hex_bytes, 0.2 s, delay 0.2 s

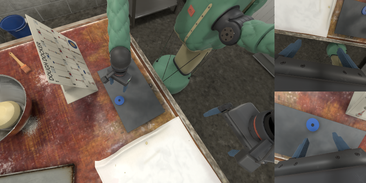R -56 617 266, -10 98 -16, -85 0 53, 73. L 274 358 16, 0 100 0, -43 0 90, 110. Camera 737, 7 93 36, 100 -8 0

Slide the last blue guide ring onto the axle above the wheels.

83E7798FF7C482B8A45738038057FF800800800000
